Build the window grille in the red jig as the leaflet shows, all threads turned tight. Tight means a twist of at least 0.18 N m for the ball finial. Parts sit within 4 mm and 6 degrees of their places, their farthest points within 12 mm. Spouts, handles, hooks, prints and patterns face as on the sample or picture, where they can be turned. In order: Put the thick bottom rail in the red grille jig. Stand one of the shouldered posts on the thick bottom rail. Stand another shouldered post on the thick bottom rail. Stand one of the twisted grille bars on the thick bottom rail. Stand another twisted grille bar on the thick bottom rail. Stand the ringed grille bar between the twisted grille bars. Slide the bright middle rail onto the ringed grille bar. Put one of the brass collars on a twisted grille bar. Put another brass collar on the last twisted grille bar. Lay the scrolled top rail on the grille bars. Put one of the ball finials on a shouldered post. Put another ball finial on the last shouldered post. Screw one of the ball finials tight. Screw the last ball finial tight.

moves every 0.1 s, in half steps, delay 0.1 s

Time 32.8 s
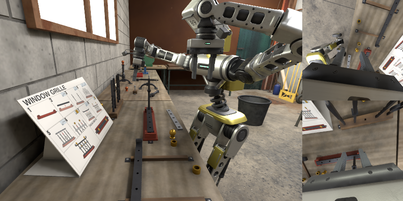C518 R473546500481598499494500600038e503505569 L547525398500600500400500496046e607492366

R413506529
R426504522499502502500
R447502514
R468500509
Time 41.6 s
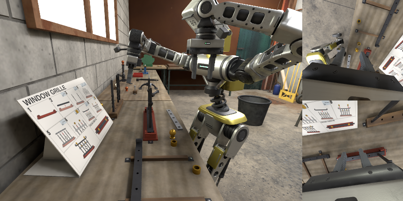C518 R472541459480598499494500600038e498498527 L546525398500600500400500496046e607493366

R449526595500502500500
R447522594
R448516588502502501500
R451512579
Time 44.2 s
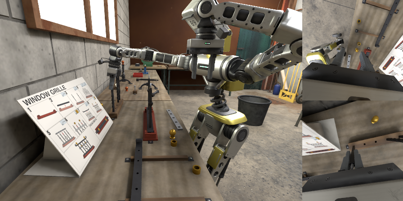C518 R442558490480598500496500600012e495510549 L546525398500600500400500496046e607493366

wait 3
R499488502
R499474502
R500456500
R503448497
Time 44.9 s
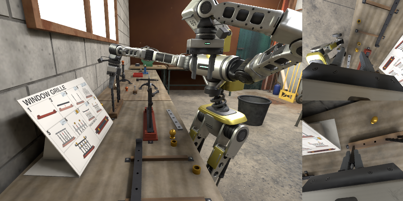C518 R442554491480598499496500600012e495509549 L546525398500600500400500496046e607493366

R513452492
R525462481
R547474465
R566482452
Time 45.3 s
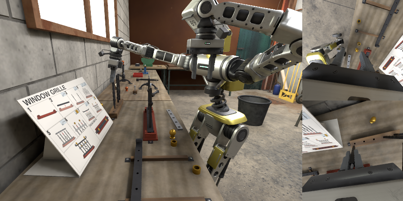C518 R447546487480598500497500600012e496505547 L546525398500600500400500496046e607493366

R578492445e502482486
R584498443
R584502441
R585506439
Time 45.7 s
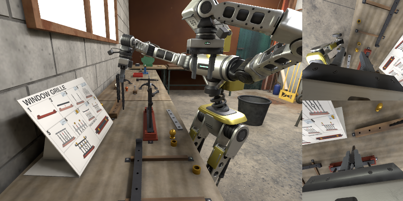C518 R465545475480598500497499600012e496502543 L546525398500600500400500496046e607493366

R585506439
R586504442
R586504442
R584506441
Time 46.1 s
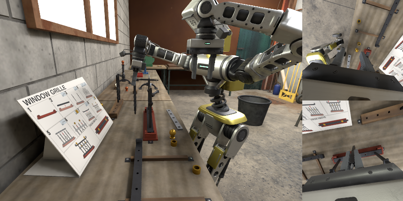C518 R483546462480598500497500600012e496500534 L546525398500600500400500496046e607493366

R577504445
R568500452
R549498465
R530498478
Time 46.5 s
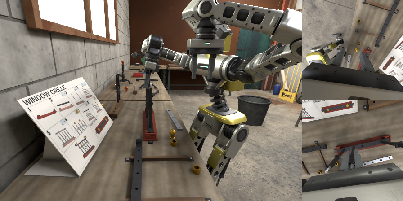C518 R497547451480598500496499600012e498499523 L547525398500600500400500496046e607493366

R513498492
hold
R500498500
hold
hold
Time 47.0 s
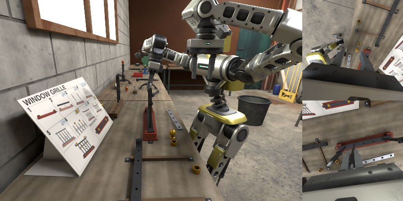C518 R499547450480598500497500600012e499499522 L546525398500600500400500496046e607493366

hold
R500508500
R500518500e499502502
R500524500
R500522500
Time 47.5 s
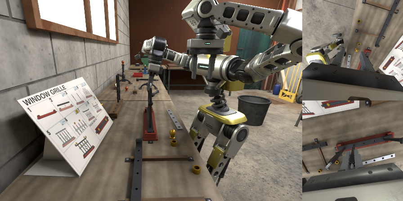C518 R499550450480598500497500600012e498499522 L546526398500600500400500496046e607493366

R500522500
R500518500
R500512500
hold
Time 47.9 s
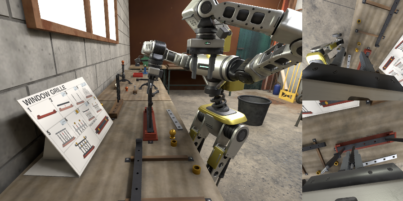C518 R499554450480598500497500600012e498501522 L547525398500600500400500496046e607493366

R500504500
hold
R500504500
R500510500
R500518500
R500524500
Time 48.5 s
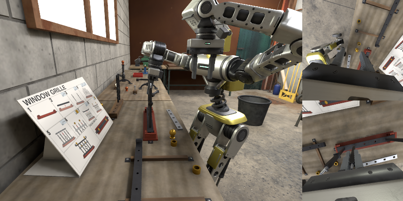C518 R499554450480598500497500600012e498501522 L547525398500600500400500496046e607493366

R500522500
R500510500
R500504500500500500526
hold
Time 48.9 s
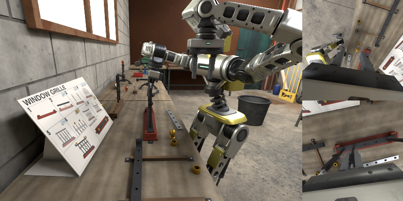C518 R499557450480598500497500600012e497502521 L547525398500600500400500496046e607493366

hold
hold
hold
hold
R500488500
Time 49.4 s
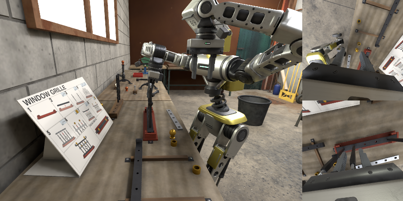C518 R499557450480598500497500600038e497503521 L546525398500600500400500496046e607493366

R496474501
R482456503
R465446510
R452442525
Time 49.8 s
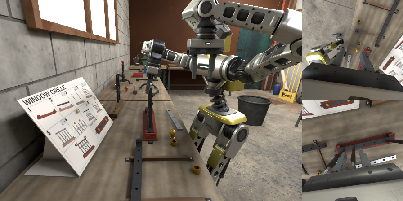C518 R496550451480598500496500600038e498501522 L547525398500600500400500496046e607493366

R445448541
R442458561
R444472576
R447486588
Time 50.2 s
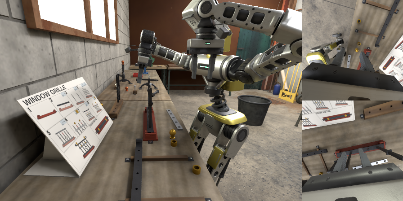C518 R485540461480598500497500600038e498497531 L547525398500600500400500496046e607493366

R452496592
R457504593e506510586
R459508596e510512585
R461512597e515518585
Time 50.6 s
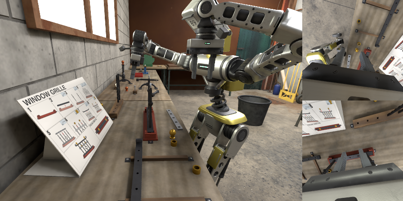C518 R473540483480598499496500600038e498500553 L547525398500600500400500496046e607493366

R463516595e518524581
R465516596e522524576
R465516596e525522571
R464516598
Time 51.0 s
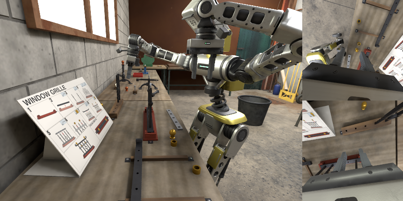C518 R467543501480598499496500600038e501504566 L546525398500600500400500496046e607493366

R462514597
R462512597
R463512595
R464508587
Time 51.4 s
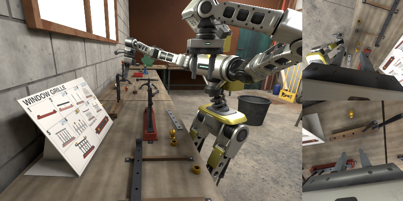C518 R459546522480598499496500600038e508509579 L547525398500600500400500496046e607493366

R465504577
R474500555
R483500534
R491500514
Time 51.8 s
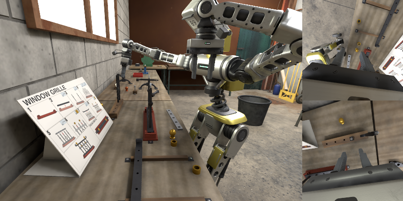C518 R452547537480598499496500600038e513512586 L547525398500600500400500496046e607493366

hold
R500500500
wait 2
R494506500
R485514500
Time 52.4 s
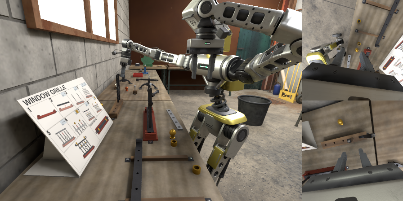C518 R451547538480598500497500600038e513512586 L547525398500600500400500496046e607493366

R473526498
R465536497
R463538497e485502482
R465536497e487500483
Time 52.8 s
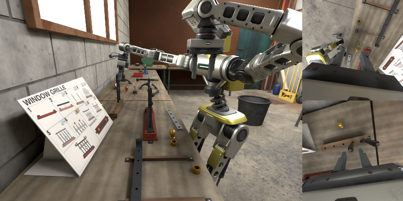C518 R446553537480598500497500600038e511513584 L546525398500600500400500496046e607493366

R473526498
R483516501
R492506499
hold
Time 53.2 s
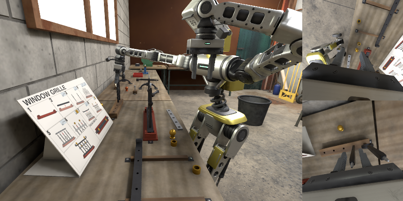C518 R440558537480598500496500600038e508514581 L546525398500600500400500496046e607493366

R500500500
R500500500500500500462
hold
hold
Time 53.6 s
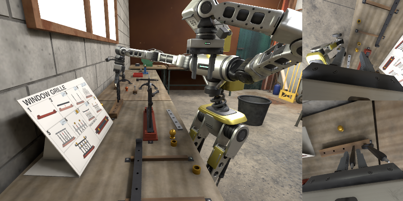C518 R440558537480598500496500600012e508514581 L547525398500600500400500496046e607493366

hold
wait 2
R500490500
R500476500
R501458498
